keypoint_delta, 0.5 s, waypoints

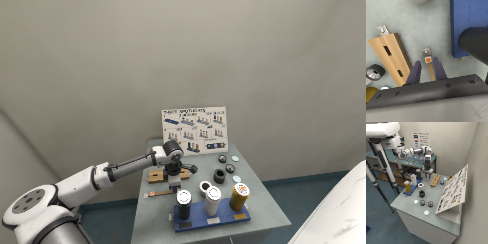R -39 549 334, 0 100 0, 13 0 -99, 31. Base. Camera 1487, 0 51 86, 100 0 0

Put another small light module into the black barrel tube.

R499522497500500501499500501 B500500500
